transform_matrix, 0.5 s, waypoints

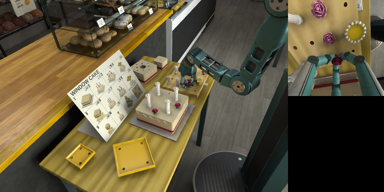R 315 -302 25, 0 0 -100, -34 94 0, 11, tips 0 -12 151, 13 8 152, -12 7 152. Base. Camera 442 666 782, 10 -75 -65, -100 -7 -7
matrix: -0.939 -0.343 -0.002 0.315 -0.343 0.939 -0.002 -0.302 0.003 -0.002 -1.000 0.025; gripper: 0.011; thumb: 0.000 -0.012 0.151; index: 0.013 0.008 0.152; middle: -0.012 0.007 0.152
base: 0.000 0.000 0.000

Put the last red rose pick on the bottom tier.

matrix: -0.940 -0.342 -0.012 0.345 -0.342 0.939 0.029 -0.267 0.001 0.031 -1.000 0.096; gripper: 0.000; thumb: 0.000 -0.006 0.149; index: 0.004 0.003 0.146; middle: 0.000 0.001 0.146
